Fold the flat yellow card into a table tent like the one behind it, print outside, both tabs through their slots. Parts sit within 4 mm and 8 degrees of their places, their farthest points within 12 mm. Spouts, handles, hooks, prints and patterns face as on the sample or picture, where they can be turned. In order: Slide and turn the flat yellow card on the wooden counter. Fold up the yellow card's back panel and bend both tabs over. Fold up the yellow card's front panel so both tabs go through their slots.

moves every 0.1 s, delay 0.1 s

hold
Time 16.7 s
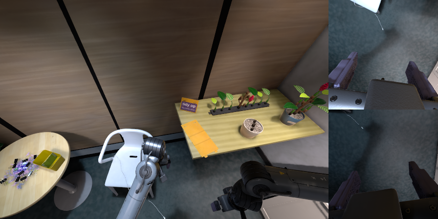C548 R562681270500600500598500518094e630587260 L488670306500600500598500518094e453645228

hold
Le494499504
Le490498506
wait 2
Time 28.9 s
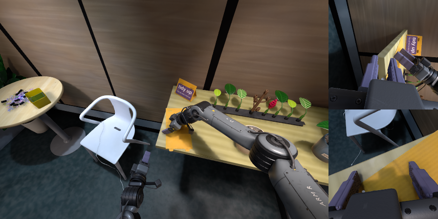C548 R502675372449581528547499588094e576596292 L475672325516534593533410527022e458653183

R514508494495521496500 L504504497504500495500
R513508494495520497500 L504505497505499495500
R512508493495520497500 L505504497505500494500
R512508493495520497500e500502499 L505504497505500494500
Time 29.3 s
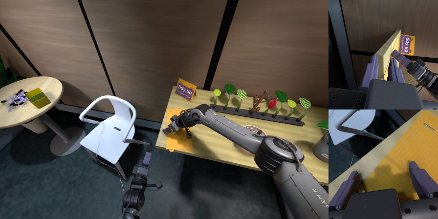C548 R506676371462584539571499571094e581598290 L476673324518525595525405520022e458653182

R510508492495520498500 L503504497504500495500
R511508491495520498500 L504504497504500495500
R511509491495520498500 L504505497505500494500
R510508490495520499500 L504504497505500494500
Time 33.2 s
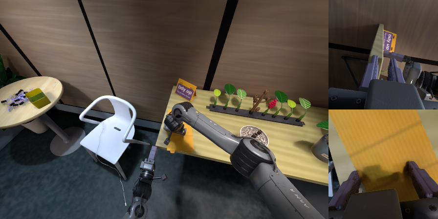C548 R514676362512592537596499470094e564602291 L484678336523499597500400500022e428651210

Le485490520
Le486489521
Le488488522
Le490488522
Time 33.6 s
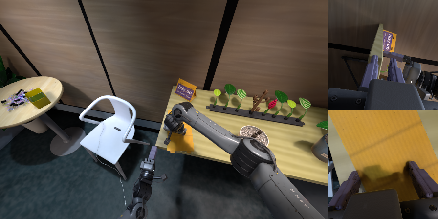C548 R514676362512592537596499470094e564602291 L484678336523500597500400500022e421647219

R503506494 L505501497e497491518
R503506489 L514501496500498500500e510499509
R503506485 L527501493500496500500e526506503
R503507483 L540502490499494500500e541509500
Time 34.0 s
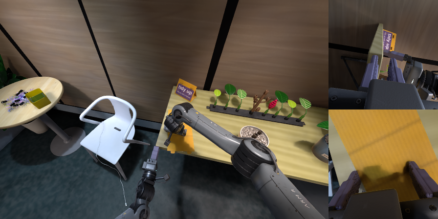C548 R514676360512592537596499470094e565602291 L488678336521499598500400499022e421644226

R503504485 L546500489500493500500e552508499
R503500489 L547500489500492500500e557505498
R502493493 L543501490499493500500e555501497
R501484498 L533500493500495500500e544497499
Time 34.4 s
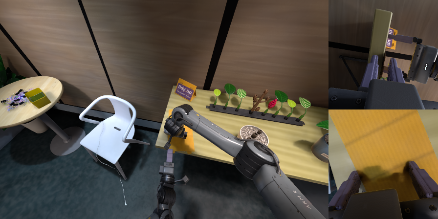C548 R515676356512592536595499470094e567604290 L508678332510500599500400500022e442647226

R499481502 L519499497500497500500e528496501
L507499500500498500500e512497501
hold
hold
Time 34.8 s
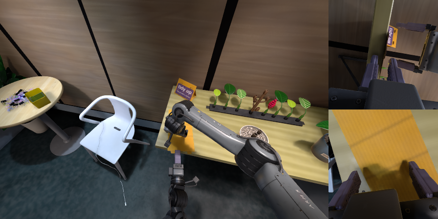C548 R515670356512592536595499470094e567602291 L515678330506499600500400499022e455645226

hold
hold
hold
R500500500 L500500502
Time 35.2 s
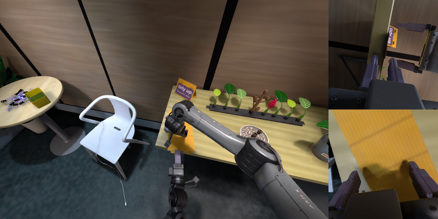C548 R515671356512593536595499470094e567602291 L515678330506500600500400500022e455645226

L500500503
L500500502
hold
hold
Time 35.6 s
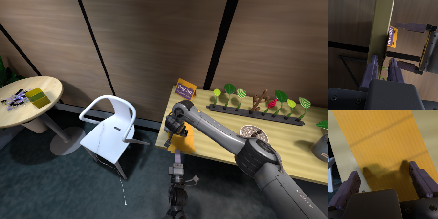C548 R515670356512593536595499470094e567602291 L515677331506499600500400499022e456645226

L493500502
L485500505
L481500506
L483500505
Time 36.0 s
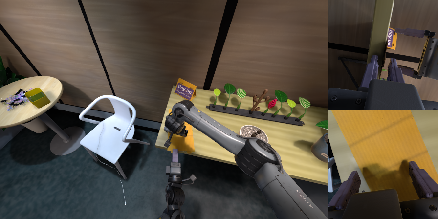C548 R515670356512593536595499470094e567602291 L511678332506500600500400500022e453646227

L490500503
hold
hold
L500501500500500500478
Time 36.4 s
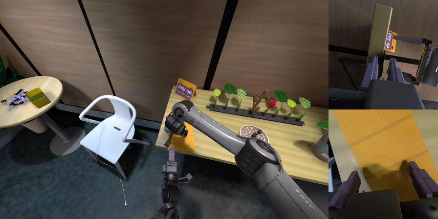C548 R515670356512593536595499470094e567602291 L508677334506500600500400500022e448646227

hold
hold
hold
hold
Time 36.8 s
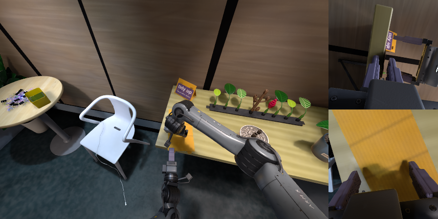C548 R515670356512593536595499470094e567602291 L507678334506500600500400500010e449646227

hold
hold
hold
L500500500500501500500
L496500499500503500500
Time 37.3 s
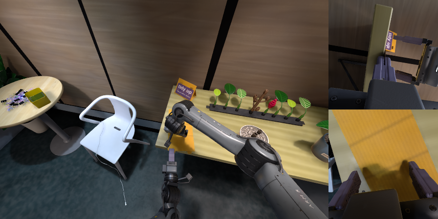C548 R515670356512593536595499470094e567602291 L507678334506499600500400499000e449646227

L491500499500506500500
L483500500500511500500e457497504
L476500500500515500500e443492506
L473500500500517500500
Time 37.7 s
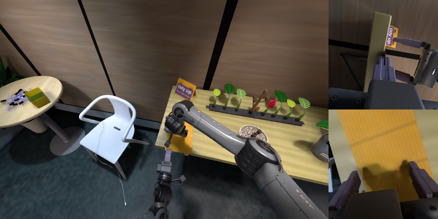C548 R515671356512593536595499470094e567602291 L502678333519500598500400500000e437646228

L474500501500518500500
L475500502500518500500
L475500504500518500500
L475500505500519500500
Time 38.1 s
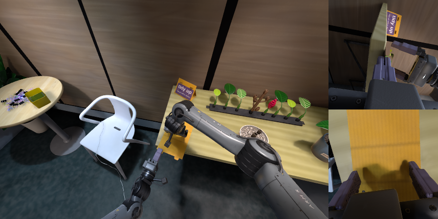C548 R515671356512593536595499470094e567602291 L491678334544500590500400500000e414640230

L476500506500519500500
L476500507500518500500e481480513
L477500508500517500500e488481515
L477500510500517500500
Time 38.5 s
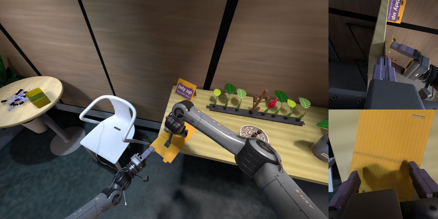C548 R515671356512593536595499470094e567602291 L480678337567500574500400500000e402631234

L478500511500518500500
L479500512500518501500e511494517
L479500513500517501500e519496519
L483500510500514500500
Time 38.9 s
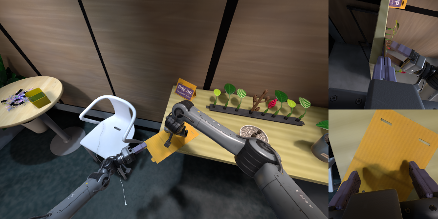C548 R515671356512592536595499470094e567602291 L470678342584500553500400500000e403626241

L488499507500510500500
L494500504500505500500
hold
hold
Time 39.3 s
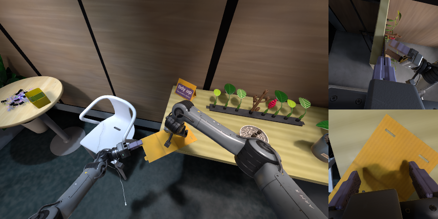C548 R515671356512592536595499470094e567602291 L466678345591500542500400500000e413625248

L500500500
L500500500500500500528
hold
hold
hold
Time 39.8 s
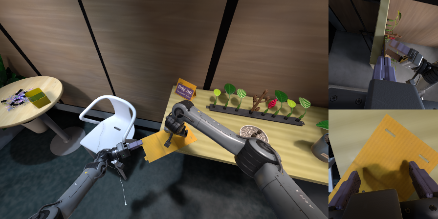C548 R515671356512593536595499470094e567602291 L466678344591500542500400500000e413625248

hold
hold
hold
hold
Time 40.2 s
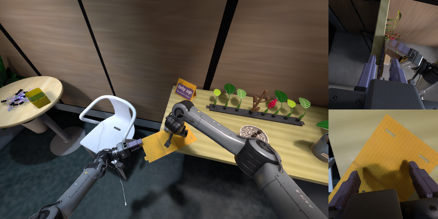C548 R515671356512593536595499470094e567602291 L466678344591500542500400500028e413625248

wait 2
L500500500500499500500
L501500497500496500500
L502500493500492500500
L502501488500488500500
L504501485500484500500
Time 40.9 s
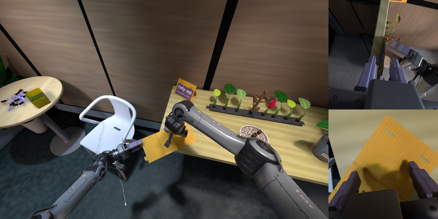C548 R515671356512593536595499470094e567602291 L466678343588500548500400500028e407625244

L505500485500482500500
L506499486500482500500
L506499487500482499500
L507500488501482499500
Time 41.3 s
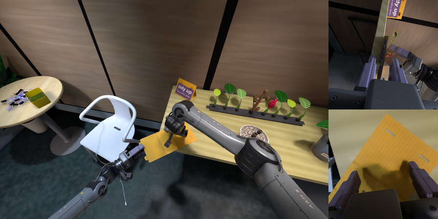C548 R515671356512593536595499470094e567602291 L468678337572500569500400500028e396629231

L508500489501483500500
L508500489500483500500
L508500491500482500500
L510501492500482500500
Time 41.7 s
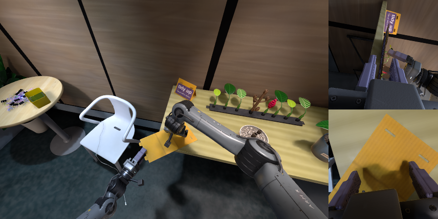C548 R515671356512593536595499470094e567602291 L471678332551500586500400499028e398636221

L511500493500482499500
L510500494500482499500
L511500496500482500500
L511500496500482500500
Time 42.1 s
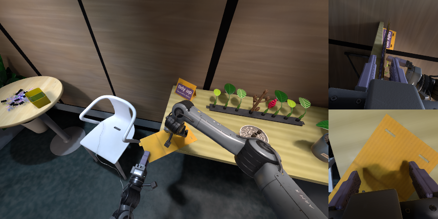C548 R515671356512593536595499470094e567602291 L476678328526500597500400500028e409644216

L512500496500482500500
L513500496500482500500
L514500496500482500500
L513500497500483500500e554503504
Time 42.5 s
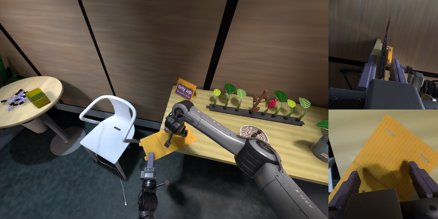C548 R515671356512593536595499470094e567602291 L481678327499500600500400500028e429651213

L511500497500486500500e545499506
L508500498500490500500
L503500499500495500500
L500500499500498500500
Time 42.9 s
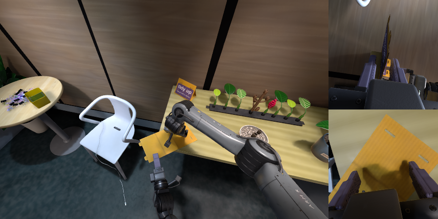C548 R515671356512593536595499470094e567602291 L486678325477500597500400500028e449651215

L499500500
hold
L501500501500500500472
L500500500
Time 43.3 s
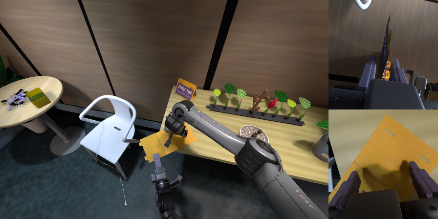C548 R515671356512593536595499470094e567602291 L486678325476500597500400500028e451650215

hold
hold
hold
hold
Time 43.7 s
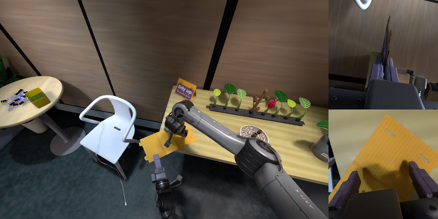C548 R515671356512593536595499470094e567602291 L486678325475500597500400500001e451650215

L500500500
hold
L500500501500501500500
L499500502500503500500
L498500503500507500500
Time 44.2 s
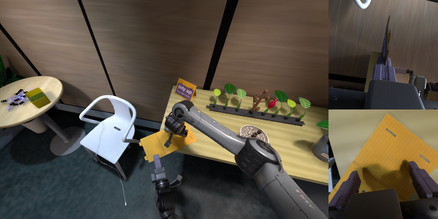C548 R515671356512593536595499470094e567602291 L486678325477499597500400499000e450650215

L497500506500512500500
R499499500500500500486 L496500508500516500500
R499497500499497499500 L496500509500518500500
R500494500499493498500 L497499510500519501500
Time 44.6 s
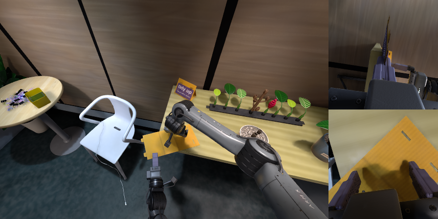C548 R515670356512593536596499471094e567602291 L485678328496499600500400499000e437651215

R502491500499489496500 L499498512500518502500e459488512
R502489500498486494500e502486505 L500497512500517504500
R500488501498485494500e501480507 L501496512500517507500
R499488500498486494500e500479507 L501495511500515510500
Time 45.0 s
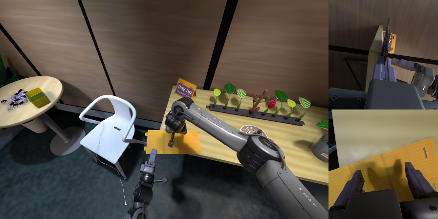C548 R515666356512593536599492489080e568598292 L484677333523500597504400499000e419646219

R498487499497486494500e499479506 L502494509501512513500
R497486499497485495500e498481505 L503494506502510515500
R497486499497485495500e497479505 L503493505503507516500
R496486499497485495500e498480504 L503492503503505517500
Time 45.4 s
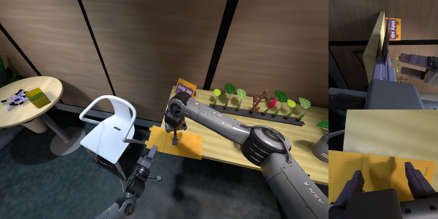C548 R514661355511593535598483512080e568590295 L485674337539505592524403495000e409640226

R495486499497485495500e495480504 L504492501503502517500
R495486499497485495500e493481504 L504493501504500518500
R495487498496485495500e495484502 L505493501504500518500
R494487498496485495500e493484502 L505492502504500518500
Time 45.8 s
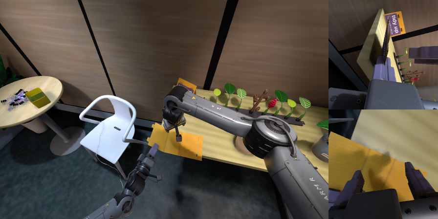C548 R512654355511594533591477535080e567580297 L487671337540510591549414488000e405635230

R493489499496485496500e492482502 L506493504504500518500
R494491499495485496500e493482501 L506494504504500518500
R494492500495485497500e492483501 L507494504504500518500
R493495500494484497500e491485500 L507495503504500517500
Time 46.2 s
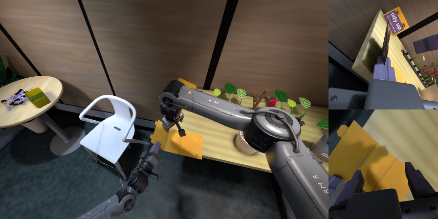C548 R509649354510595529578475557080e563572297 L489668339536515592571431483000e405632234

R493497500494484497500e488485500 L508495503504500517500e503496505
R492498500494485498500e486486499 L508496504504499518500e508496511
R490498500493485498500e484487498 L509496504504499518500e508494514
R489498501493484499500e480488498 L509496503504500518500e508494512
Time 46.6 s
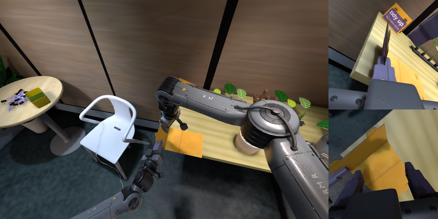C548 R506648354507597522561479576080e558566297 L493666340532518593586454479000e407630239

R487499501492484500500e477490497 L508498502503500518500
R486500501491484500500e472491495 L508499502503499517500
R485500501491484500500e466494493 L509499502504500517500
R486499502491485501500 L508500500504500517500
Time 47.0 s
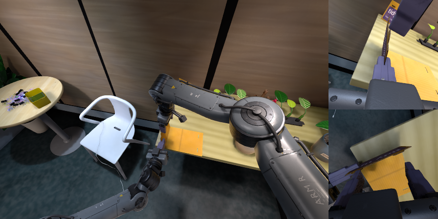C548 R500648355504599510539489591080e548562296 L497665341526520594595480478000e412628244

R487499502492488502500 L506499500503500514500
R492501500494491502500 L505501500502500510500
R500506498 L502501499501500505500
R510510498500499500500 L501501499
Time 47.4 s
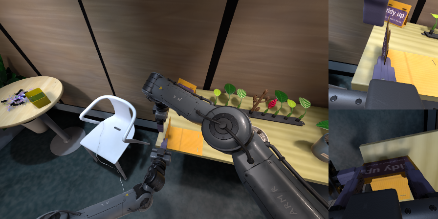C548 R495648355500600500523500597080e533565292 L499665341523520595597499477000e416627247

R517509497
R519505496 L501500500
R515506497
R509510497
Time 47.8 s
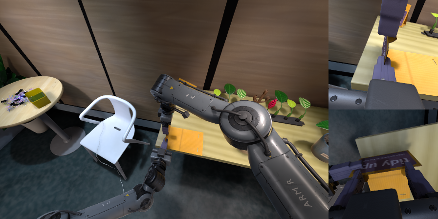C548 R502652354500600501523499597080e543564295 L499665341523520595597500477000e416628247

R503508498
R502502499500500500460
R503494499500500499460
R508487498500500499460
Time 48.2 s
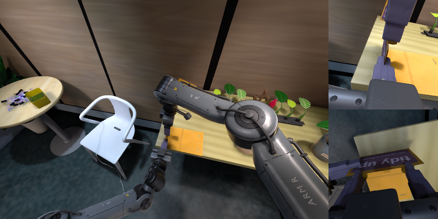C548 R504653353500600500524500597080e546564296 L499665341523520595597500477000e416628247

R522490496502500500500
R538501493504500499500 L500499500
R544517493506500499460e555497501 L503493500
R541531494507500499460e546507499 L504485501
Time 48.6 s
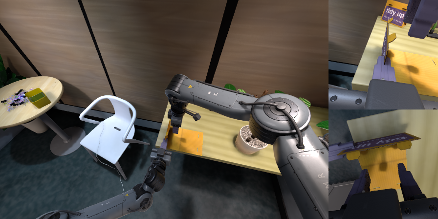C548 R516651351502600505523495597047e560560297 L499664341523520595597499477000e416627247

R532542496508500498460 L507474504
R523546498509500498500 L513465507e504487512
R519543499508500498500 L520467507e510488514
R517535500507500498500 L521474505
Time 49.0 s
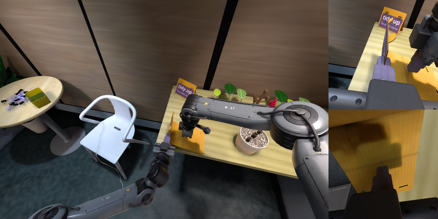C548 R529670350504598517523482596000e576566296 L504652343522520595597500477000e416624250

R522521498506500498500 L514486502
R532509495506500498500
R547506493506500497500 L488502504501498501500
R556505491506501496500e541495487 L480509505
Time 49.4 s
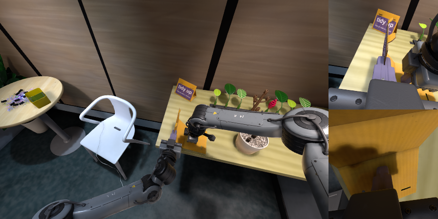C548 R537675349504596528522472593000e585570294 L510648343524521595597498476001e420623253

R553505491505501495500e538497485 L478519504e493500498
R542502492505500496500e536505483 L481527503e495505494
R526499496504500498500 L487529503e500509492
R512499499 L493528501e504509494
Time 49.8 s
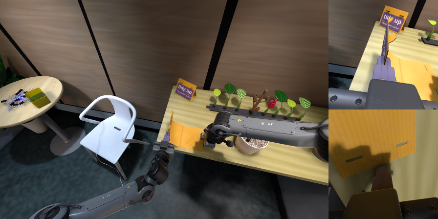C548 R558676345509593536522463590000e602570287 L502657346522521595597499477000e417624251

R498498502 L497520501e505506497
R489495503 L499511500500500501500
R484485504500500499500 L500505500501500503500
R482474504499501498500 L502503500501500505500
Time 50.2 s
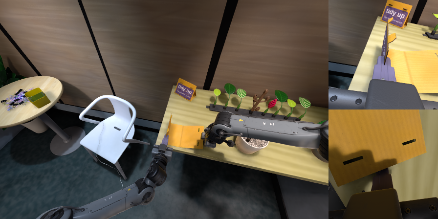C548 R556674346509593537521462590000e603569287 L501664346522520595597501477000e418626249

R481467504 L504501499501500508500
R478467505500500500500 L506501499502500511500
R476474505 L506501498503500512500
R474482506 L506501498503501511500
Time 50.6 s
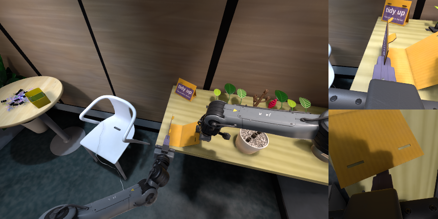C548 R548660348511593536521462590000e598564289 L502665345519520596596515478000e421626250

R471490507e475495509 L506502499502501510500
R469498507e470497510 L506502499502501510500
R466506507 L506502498502501510500
R467507507 L504502498502500509500
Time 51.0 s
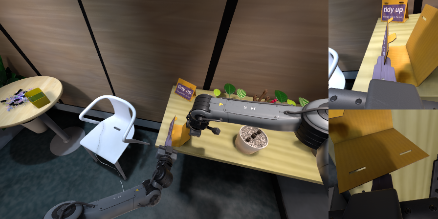C548 R535657351511593536521463590000e588561293 L504665345516519597593532479000e425625252

R472505506 L503502499502500506500
R478505505 L502501499501501504500
R484505503
R490503502
